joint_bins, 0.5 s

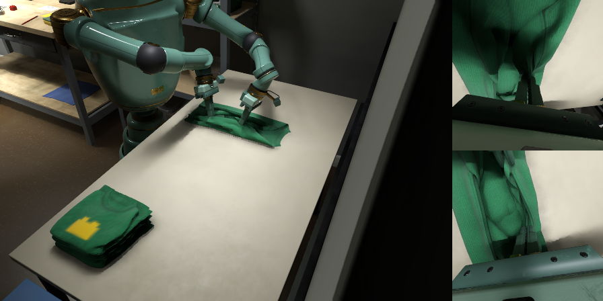R joints 91 -18 -114 93 -146 100 65, 350 116 51, 36 -9 -93, 34 -91 22, 2. L joints 59 38 -60 89 115 -106 94, 475 171 50, -19 -32 -93, 34 -91 25, 4. Torso joints 319. Base. Camera 1208 -591 763, -57 52 -63, 67 74 1

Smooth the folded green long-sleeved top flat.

122 111 118 106 130 132 122 0 113 133 140 127 123 145 102 6 128 128 128 128
